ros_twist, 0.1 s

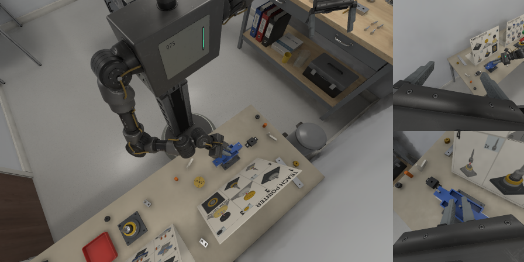R 455 -33 940, 52 46 -73, 66 -75 0, 17. L 420 448 1351, 67 -52 -53, -70 -69 -20, 110. Base. Camera 579 -297 1837, -33 22 -92, 64 77 -4

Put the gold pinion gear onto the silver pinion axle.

right_twist: {linear: {x: 0.005, y: 0.000, z: 0.071}, angular: {x: 0.00, y: 0.00, z: 0.00}}
right_gripper: {position: 0.017}
left_twist: {linear: {x: 0.000, y: 0.000, z: 0.000}, angular: {x: 0.00, y: 0.00, z: 0.00}}
left_gripper: {position: 0.110}
cmd_vel: {linear: {x: 0.000, y: 0.000}, angular: {z: 0.00}}
